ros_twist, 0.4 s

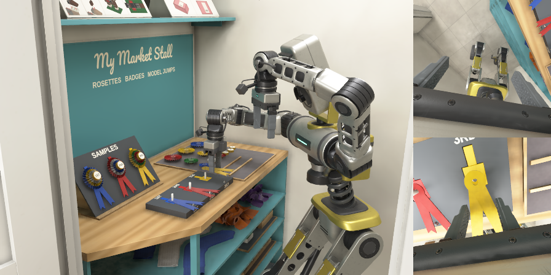R 369 -241 939, 0 0 -100, -67 -74 0, 47. L 314 135 1192, 0 0 -100, 0 -100 0, 110. Base. Camera 789 1346 1533, -23 -93 -27, -97 24 0

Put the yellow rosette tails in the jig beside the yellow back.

right_twist: {linear: {x: 0.003, y: 0.004, z: -0.013}, angular: {x: 0.00, y: 0.00, z: 0.00}}
right_gripper: {position: 0.045}
left_twist: {linear: {x: 0.000, y: 0.000, z: 0.000}, angular: {x: 0.00, y: 0.00, z: 0.00}}
left_gripper: {position: 0.110}
cmd_vel: {linear: {x: 0.000, y: 0.000}, angular: {z: 0.000}}
